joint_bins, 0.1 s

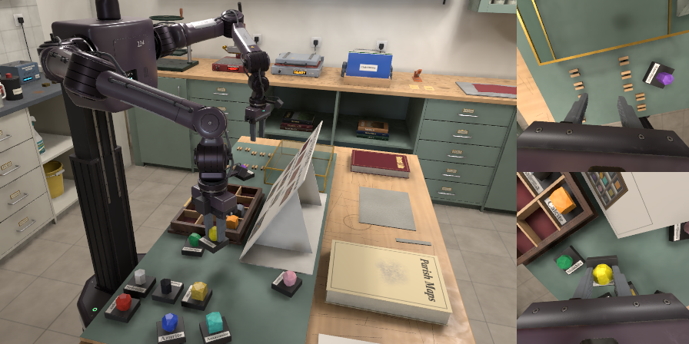R joints 96 32 -120 56 -70 19 42, 613 -322 108, 1 0 -100, 96 -28 1, 31. L joints 111 56 -126 108 -68 5 -50, 451 289 123, 0 0 -100, -15 -99 0, 50. Torso joints 818. Base. Camera 1021 -993 673, -36 82 -45, 91 41 2

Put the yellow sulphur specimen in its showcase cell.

129 125 133 139 126 124 157 0 128 128 128 128 128 128 128 117 128 128 128 128
